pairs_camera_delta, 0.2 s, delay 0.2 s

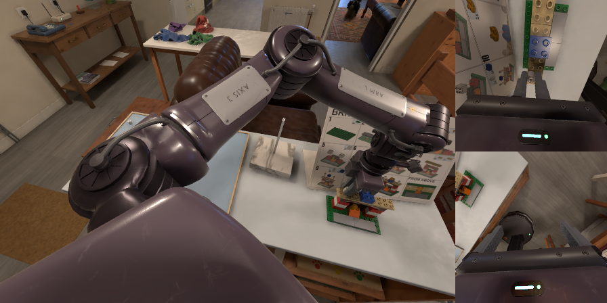R 515 237 167, 4 63 78, 51 66 -56, 110. L 375 116 583, 1 64 77, -28 74 -61, 14. Base. Head 54 50. Camera 634, 0 -64 -77

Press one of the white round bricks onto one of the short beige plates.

R: position x=+1 y=+0 z=+1 rotation rx=+0.0 ry=+0.0 rz=+0.0 | L: position x=+0 y=+0 z=+1 rotation rx=-0.1 ry=+0.0 rz=+0.1 grip=+15 | base forward=+0 left=+0 turn_left=+0.0 | head pan=-0.1 tilt=+0.0
